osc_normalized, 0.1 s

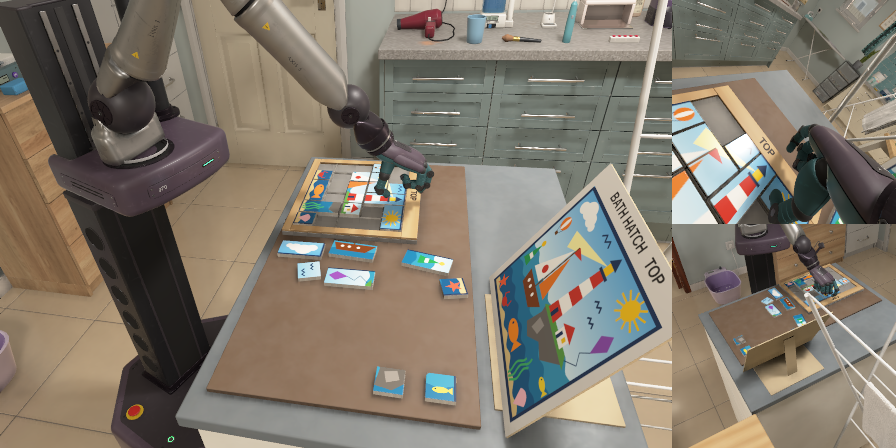R 518 278 54, -1 -1 -100, 73 68 -1, 38, tips 15 11 113, 15 83 114, 7 44 74, -10 40 64, -22 39 59. Camera 883 -477 579, -48 66 -58, 83 55 -5

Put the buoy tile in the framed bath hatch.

[0.061, -0.072, -0.007, -0.003, 0.000, 0.122, 0.22, 0.000, 0.000, 0.000, 0.000, 0.000, 0.000, 0.000, 0.000, 0.000, 0.000, 0.000, 0.000, 0.000, 0.000, 0.000]
